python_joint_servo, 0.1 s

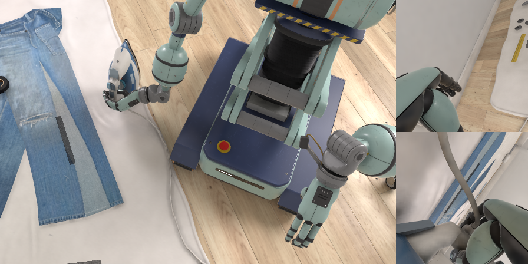R joints -6 23 -34 35 -67 -66 64, 186 -581 110, -23 -96 -16, 96 -19 -22, 9, tips 19 33 123, 22 66 124, 5 49 123, -12 56 122. L joints 31 33 -42 120 19 -91 49, 510 151 474, 0 0 -100, -100 0 0, 96, tips 15 12 123, 21 -106 124, 4 -106 125, -13 -107 122. Torso joints 15. Camera 886 -38 1347, -49 -12 -87, -38 92 9
right.servo_j([-0.105, 0.405, -0.592, 0.615, -1.167, -1.146, 1.115])
right.gripper.move(0.009)
right.move_thumb(0.019, 0.033, 0.123)
right.move_index(0.022, 0.066, 0.124)
right.move_middle(0.005, 0.049, 0.123)
right.move_ring(-0.012, 0.056, 0.122)
left.servo_j([0.550, 0.579, -0.737, 2.087, 0.337, -1.595, 0.864])
left.gripper.move(0.096)
left.move_thumb(0.015, 0.012, 0.123)
left.move_index(0.021, -0.106, 0.124)
left.move_middle(0.004, -0.106, 0.125)
left.move_ring(-0.013, -0.107, 0.122)
torso.move(0.015)

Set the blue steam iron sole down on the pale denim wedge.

right.servo_j([-0.182, 0.442, -0.543, 0.749, -1.136, -1.189, 1.201])
right.gripper.move(0.000)
right.move_thumb(0.017, 0.059, 0.112)
right.move_index(0.020, 0.046, 0.118)
right.move_middle(0.005, 0.046, 0.121)
